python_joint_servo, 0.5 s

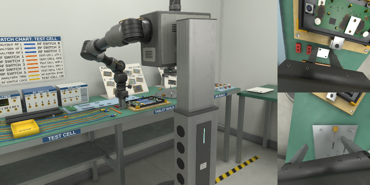R joints 88 43 -110 109 -70 -9 -155, 468 -300 116, 0 0 -100, 76 65 0, 110. L joints 78 21 -118 102 -60 -18 -97, 430 167 14, 0 0 -100, -100 -7 0, 35. Torso joints 821. Base. Camera -915 798 434, 85 -49 -21, -50 -86 -4
right.servo_j([1.530, 0.744, -1.915, 1.901, -1.225, -0.150, -2.711])
right.gripper.move(0.110)
left.servo_j([1.360, 0.367, -2.063, 1.787, -1.050, -0.307, -1.689])
left.gripper.move(0.035)
torso.move(0.821)
base.move(0.000, 0.000, 0.000)

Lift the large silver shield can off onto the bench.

right.servo_j([1.530, 0.744, -1.915, 1.902, -1.225, -0.150, -2.710])
left.servo_j([1.357, 0.369, -2.063, 1.788, -1.047, -0.311, -1.690])
left.gripper.move(0.050)
base.move(0.000, 0.000, 0.001)
